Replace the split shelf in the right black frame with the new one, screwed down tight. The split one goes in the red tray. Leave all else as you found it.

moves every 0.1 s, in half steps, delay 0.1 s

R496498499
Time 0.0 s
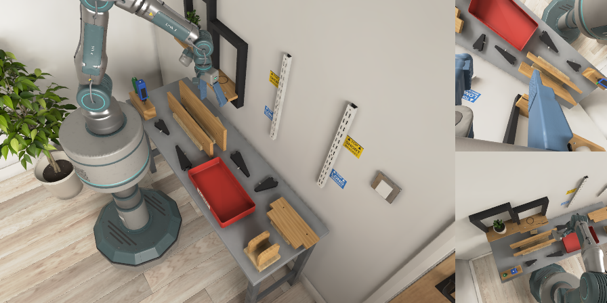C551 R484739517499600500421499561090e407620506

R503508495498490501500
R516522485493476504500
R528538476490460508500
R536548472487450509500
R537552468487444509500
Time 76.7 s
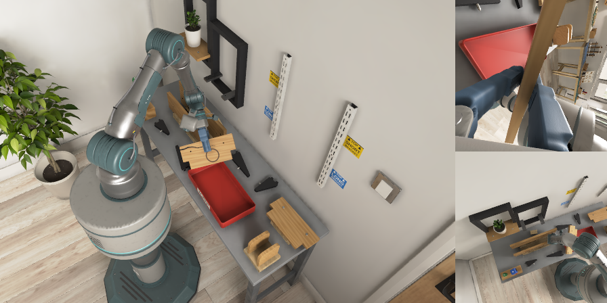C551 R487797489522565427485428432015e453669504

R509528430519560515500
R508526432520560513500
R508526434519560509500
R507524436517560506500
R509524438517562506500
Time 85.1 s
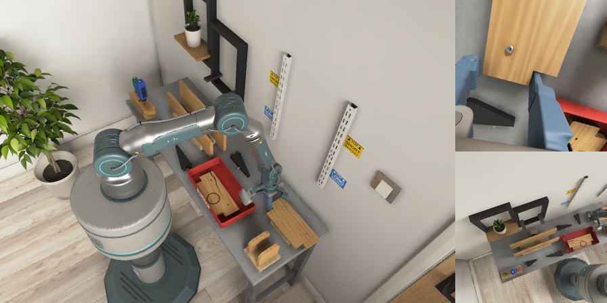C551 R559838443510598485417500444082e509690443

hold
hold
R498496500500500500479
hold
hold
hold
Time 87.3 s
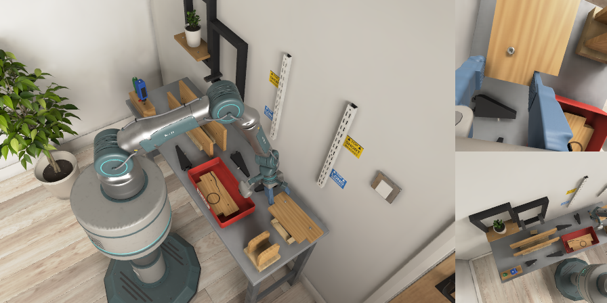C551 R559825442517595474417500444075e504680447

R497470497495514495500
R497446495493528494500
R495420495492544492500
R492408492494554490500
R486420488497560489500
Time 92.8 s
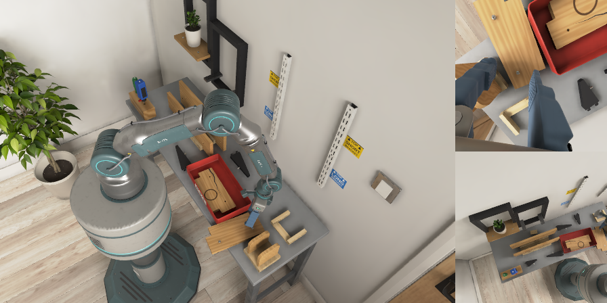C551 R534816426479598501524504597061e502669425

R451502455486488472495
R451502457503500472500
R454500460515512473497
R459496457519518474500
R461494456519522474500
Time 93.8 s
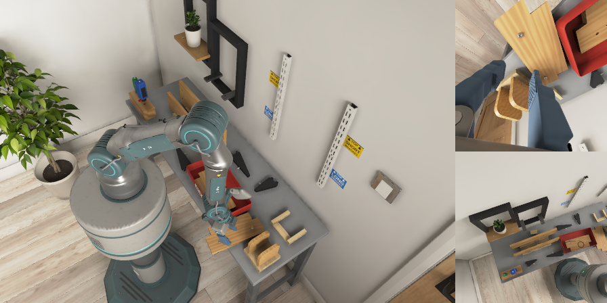C551 R514815403530595512538477590047e491659396

R480484462542494469500
R480486464548492470500
R475488467552490471500
R469494474554486474500
R464502479555482476500
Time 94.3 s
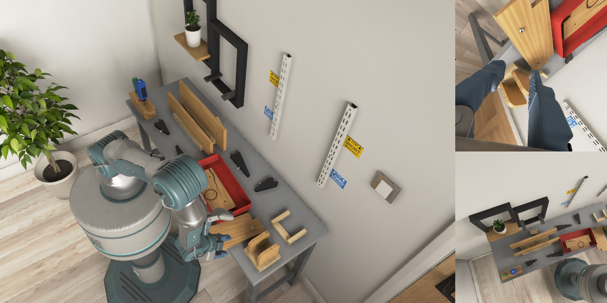C551 R510811393552570549521434572047e477671360

R461510484554476482500
R455516489552470488500
R452522495549462493500
R450528496546458499500
R449530498540454505500
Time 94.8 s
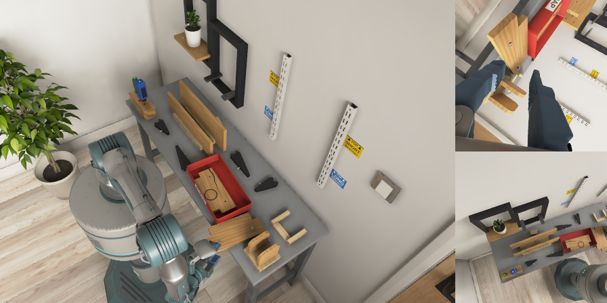C551 R500814388544529585497406533047e467701339

R451530499535450510500
R455538499526450512500
R463544501520456513500
R478546507510472509500
R493540511503488503500
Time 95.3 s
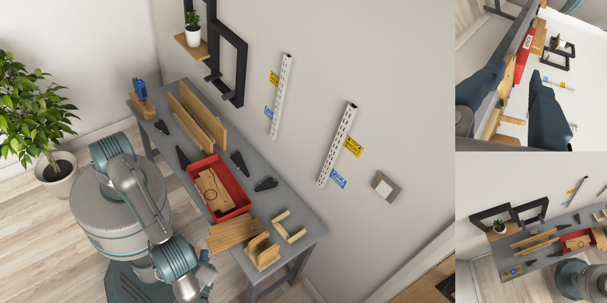C551 R488824386502502600499400502047e471732342

R500524508
hold
R500498502
hold
R501500502500500500497
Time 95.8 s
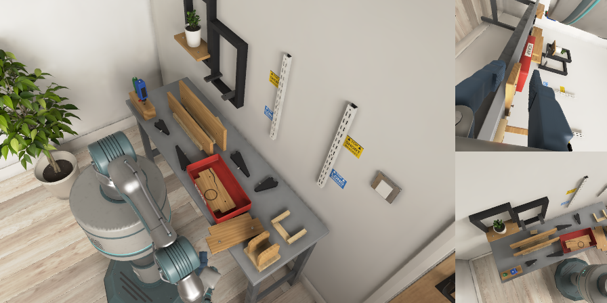C551 R487830388497500600500400500047e472739344

R512508511
R522514520500502500495
R526518527
R525518533
R517514541
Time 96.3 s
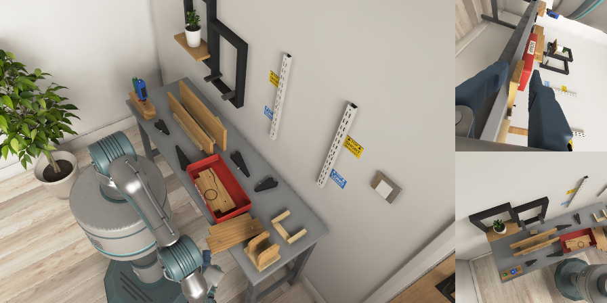C551 R491833391498500600500400500042e475742347

R508506545
R502504544
R501504539500502498500
R499508529
R498508518
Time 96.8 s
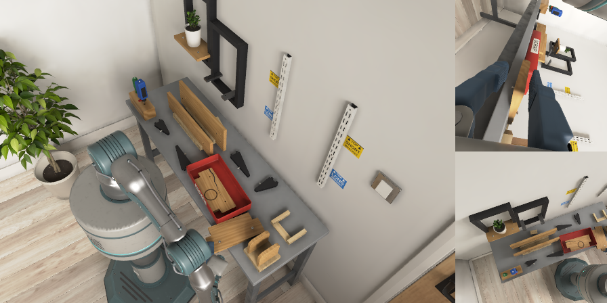C551 R493836402498500600500400500042e480744352

R498504510
R499500504
hold
R500498500498500500466
hold
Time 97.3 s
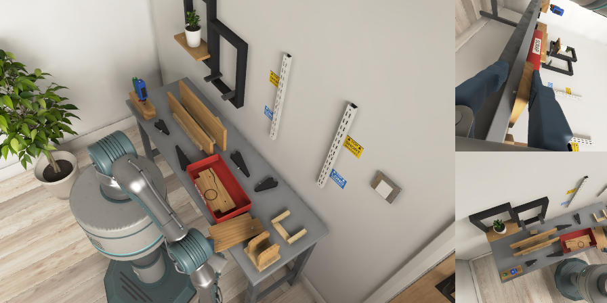C551 R493837404498500600500400500042e481745353

hold
R498498501
hold
hold
hold
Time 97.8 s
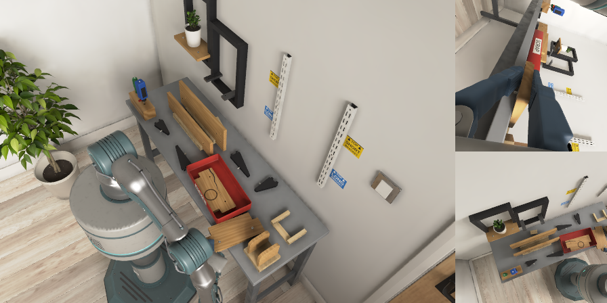C551 R493837404499500600500400500015e481744353

hold
R499490498
R501484496
R501480496
R500480498
R500472498
R500464498503500497500
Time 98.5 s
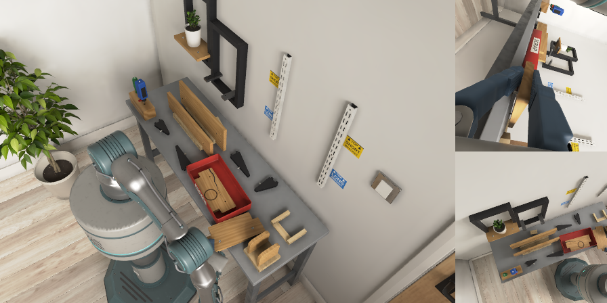C551 R493834403498501600501400501015e481741352

R498458500
R498456500
R500460498
R500466498
R498478500
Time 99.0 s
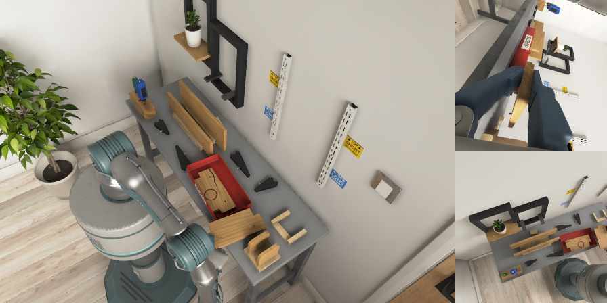C551 R494824403499501600500400501015e482731351

R498490501
hold
hold
hold
R501474515
R504450528503504497500
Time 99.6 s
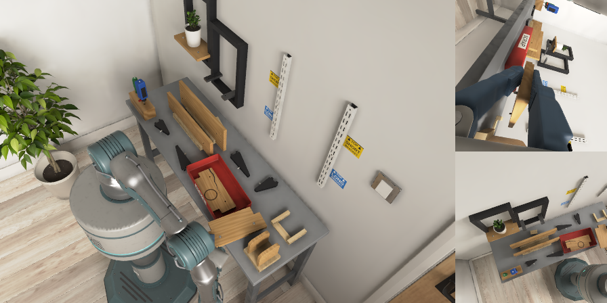C551 R494822403498500600500400500015e482729350

R511430542501506496500
R516420551501510496500
R525416557503514497500
R534418557503520497500
R544420556502524499500
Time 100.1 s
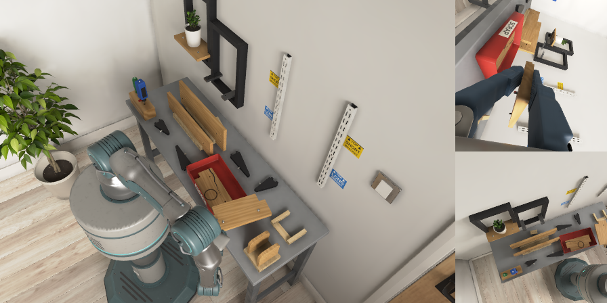C551 R498805414506501600499400501015e487711355

R550424555502526499500
R557430555503530497500
R564438552503534497500
R564444548503534497500
R565450545503534497500
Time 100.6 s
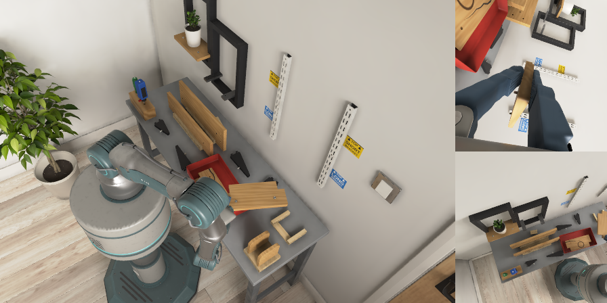C551 R512787429532500595499400501015e492692366

R566456541503534497500
R567460539502534499500
R567458539500536498500
R567458539501536496500
R567460539501534496500
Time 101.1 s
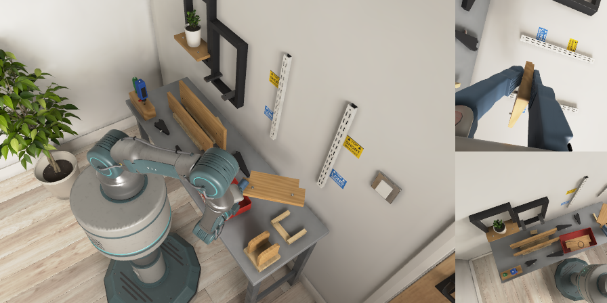C551 R530776440560500580500400500016e499682384

R567460537501534496500
R563458538501534496500
R560458543501534496500
R554458550501534496500
R548460557500534498500
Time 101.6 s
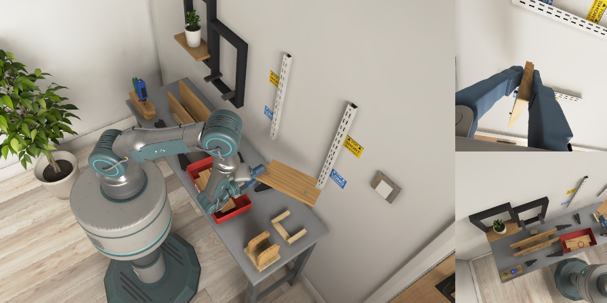C551 R547767450582500557500400500016e503673411

R535460570499534498500
R517464582499532496500
R493472591499526496500
R471480594501518496500
R453488592500512498500
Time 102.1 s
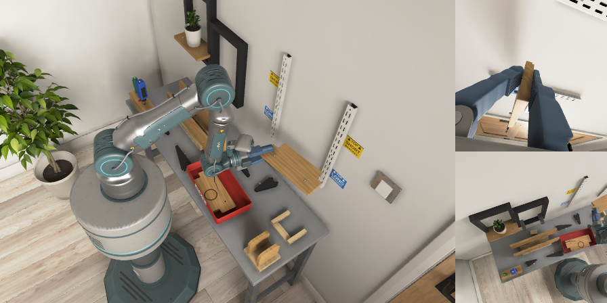C551 R554759468595500530500400500016e495664450

R442494587
R435498583
R433502581499500498500
R431504580
R431502580
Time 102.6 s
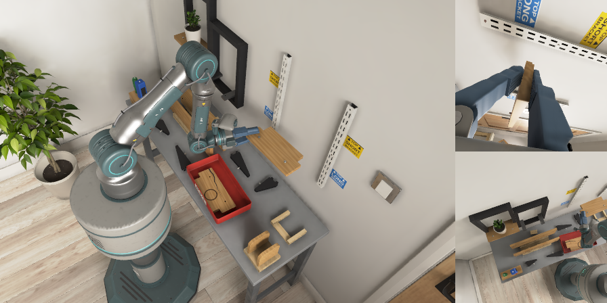C551 R539758491597500523500400500016e480664479

R432502578
R432502578499500498500
R431502580
R433502581
R434502579498500500500
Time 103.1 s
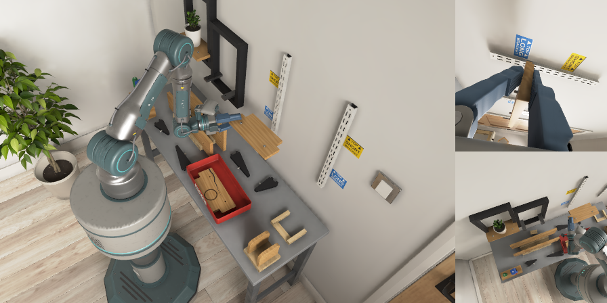C551 R521760512597499522499400500016e459666499

R434502577
R432502576
R434502577
R434502577500500498500
R434502577
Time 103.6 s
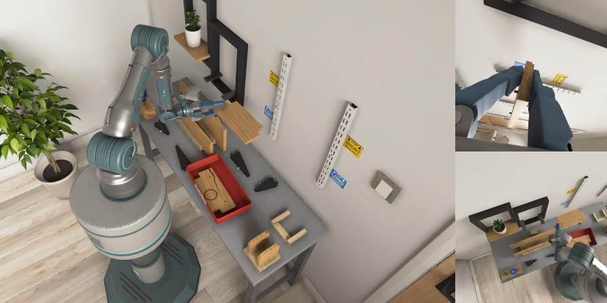C551 R504761533598500521499400500016e437668509

R434502577
R437500575
R437500575498500500500
R435502575
R434500577
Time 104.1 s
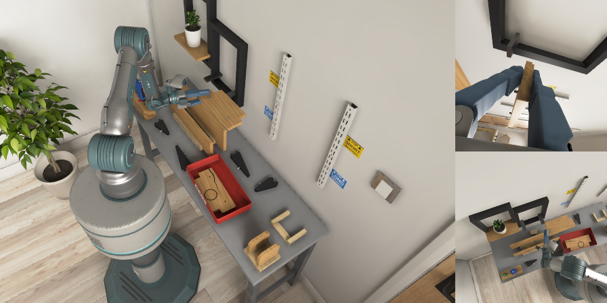C551 R486763555598499520500400500016e420673515

R435502575
R435500575
R437502575499500498500
R448500578
R463502576
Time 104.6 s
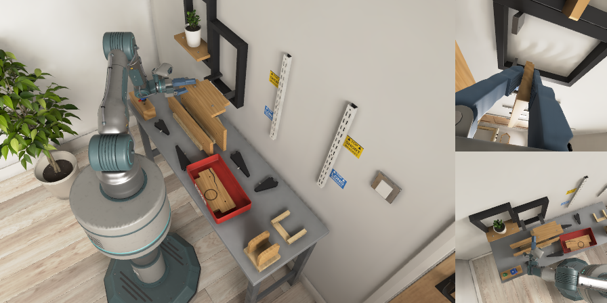C551 R469764576598499519499400500016e407681519

R490502568
R515502557
R530502544
R533500533
R521498517
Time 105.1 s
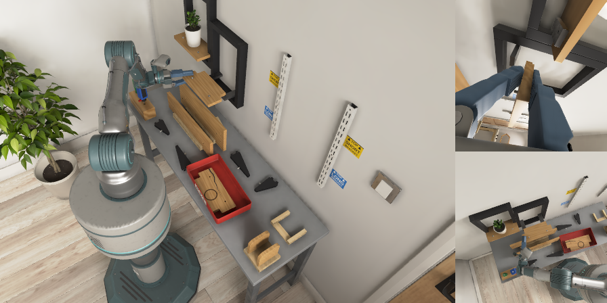C551 R467766594598499519499400500016e407692522

hold
hold
hold
hold
R503496497496500499500
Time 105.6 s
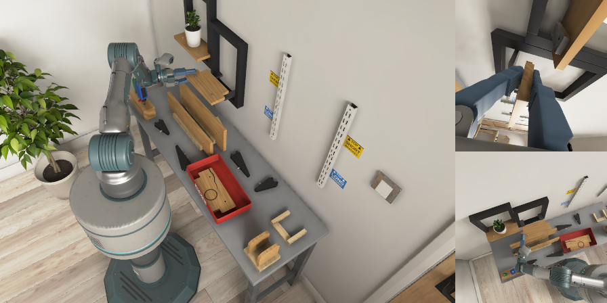C551 R469767596598499520499400500016e408694523

R510498500
R523502508496502499500
R532506514
R533508518496500499500
R524504512497500497500
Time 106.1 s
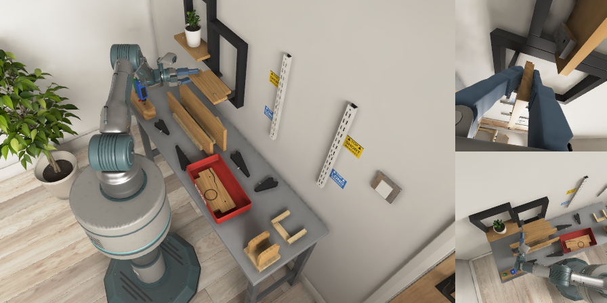C551 R473768598598500518500400502016e411696524

R512498503
hold
hold
hold
hold
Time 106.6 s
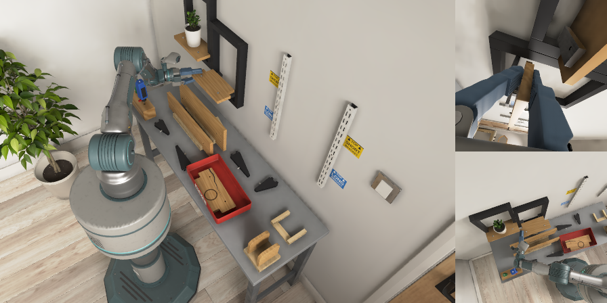C551 R476769600598500518499400503016e413699524

R501496496
R503496495
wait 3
R499494498
R496496499500500500500
hold
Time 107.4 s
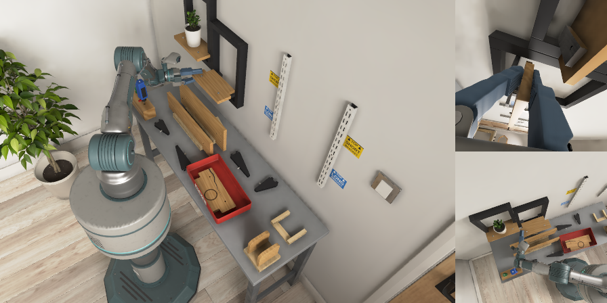C551 R477769600598500518499400503016e413699524

R500496498
R506494499
R512494503
R517496508
R519496509
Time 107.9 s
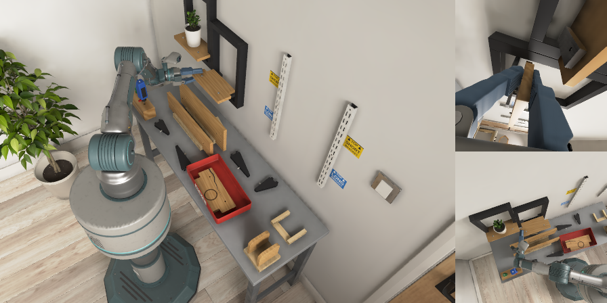C551 R477769601598501518500400502016e413699524

R522496511499496498500
R526496512
R526496512
R524496510
R515496506
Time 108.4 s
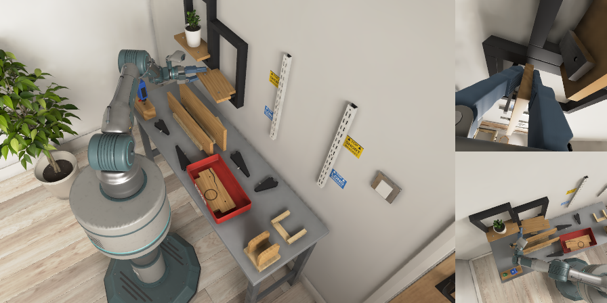C551 R482770605598501517500400502016e416703525

R508496500
hold
hold
R502494499498498500500
R498494500498500500500
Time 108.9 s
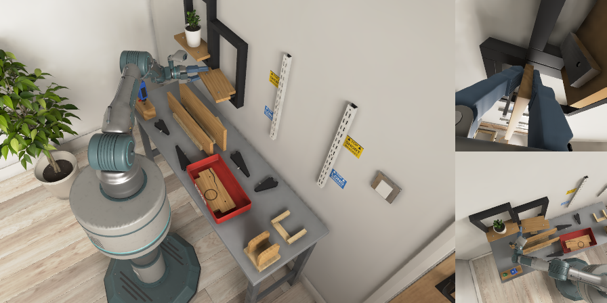C551 R484770606598500518500400502016e417704525

R496498501499502498500
R496502499
R499506498
R499504498
R499506496
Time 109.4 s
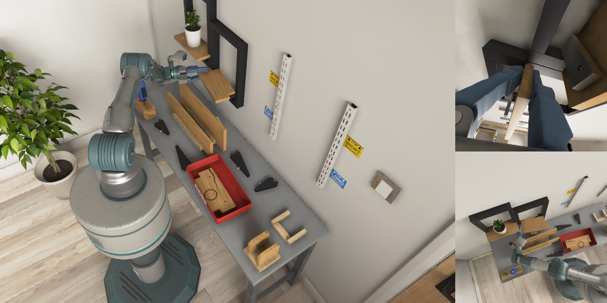C551 R484771606599500517500400502015e417706525

R499506496
R501506496
R501506496
R501504496
R501496496
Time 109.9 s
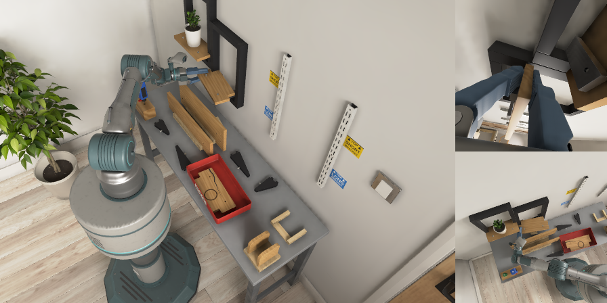C551 R483773606599500517499400502015e417709526

hold
hold
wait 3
R499496498502500500515
hold
hold
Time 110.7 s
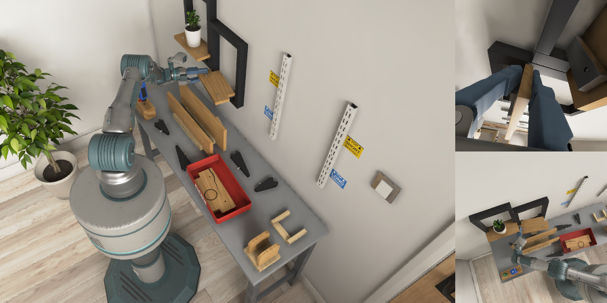C551 R483773607599500517500400501027e417709525

R501498496
R501496496500500500505
R501492496
R497488495
R477488492
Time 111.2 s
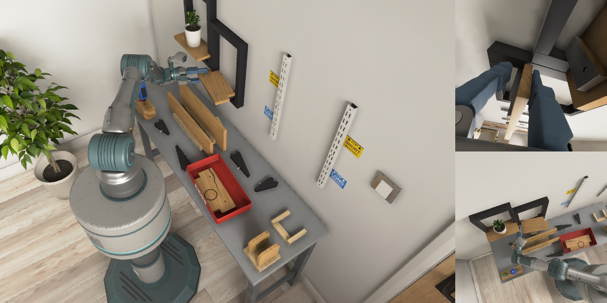C551 R483772606599500517500400501036e417708525

R455492489500500500504
R439494487
R439494481
R456494461500494500500
R480496436500486500500
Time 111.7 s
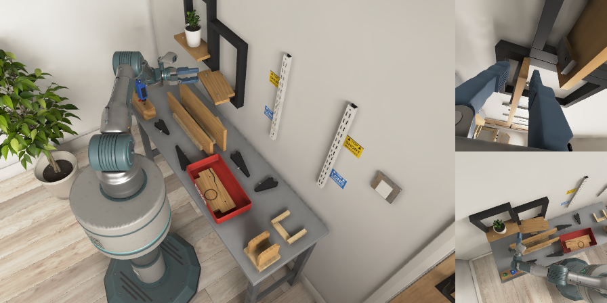C551 R470771602598500519500400501040e409702525

R509496418502482500500
R527498412501480502500
R536498410501480502500
R534498411502480500500
R529498431502486500500
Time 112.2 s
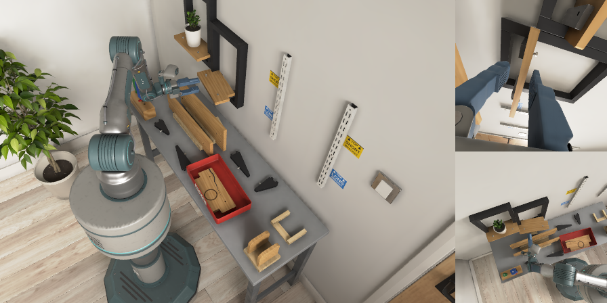C551 R474771582594501535501400500040e412685521

R523498456500492500500
R513498480500496500500
hold
hold
hold
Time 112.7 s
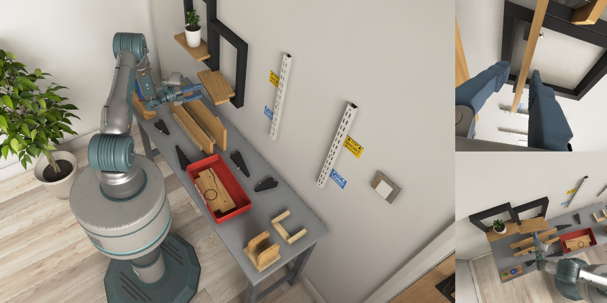C551 R478771574591501541501400500040e418680519

R518496502500502498500
R535496508
R546498515
R547498518
R547498518
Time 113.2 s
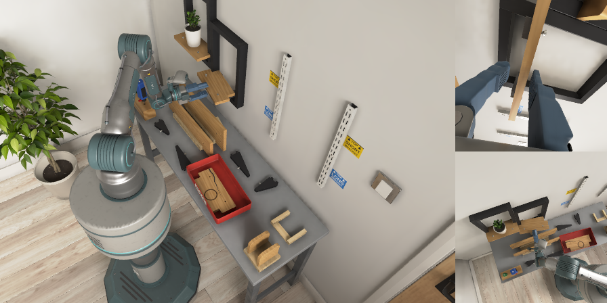C551 R485771577592500540500400500040e422682519

R545500517
R534502512
R521504507
R508502502
hold
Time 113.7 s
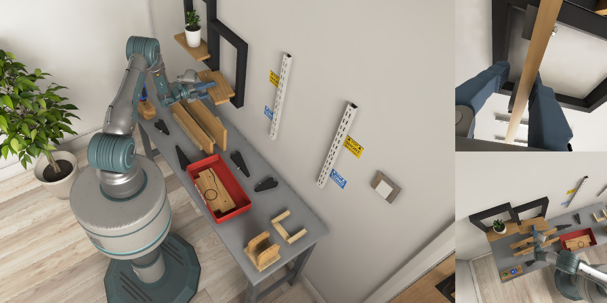C551 R494773581591500540500400500040e429685519

hold
R501498496500500500468
hold
hold
hold
hold
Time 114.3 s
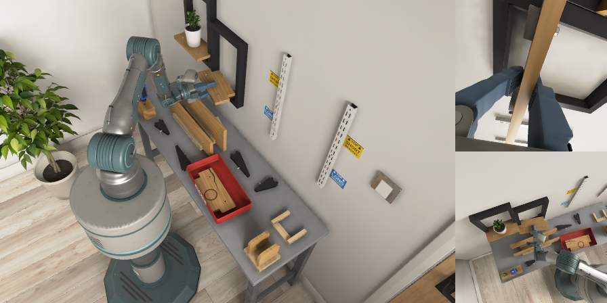C551 R494773581591500541500400500016e429685519

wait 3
R499486498
R499480498
R497480495500496500500
R496486493500492500500
R492490492500490498500
